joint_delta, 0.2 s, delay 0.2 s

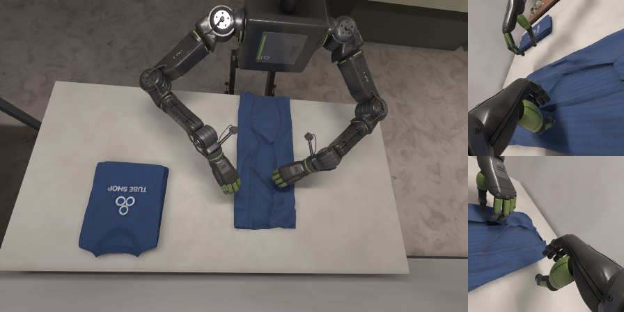R joints 58 51 -59 102 63 -50 11, 560 -168 909, 18 13 -98, 79 57 22, 44, tips 15 18 124, 21 76 125, 4 76 125, -13 77 122, -27 79 109. L joints 66 33 -71 87 87 -57 -28, 519 52 853, 1 -4 -100, -29 96 -4, 32, tips 15 -23 124, 21 -70 125, 4 -69 125, -12 -69 122, -28 -73 109. Torso joints 384. Base. Camera 728 -237 1740, -31 9 -95, 0 100 10

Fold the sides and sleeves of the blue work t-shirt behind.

R500500500500500500500501t500500500i500501500m500500500r500500500l500500500 L494501506486516498468504t500502500i500498500m500497500r500496500l500498500
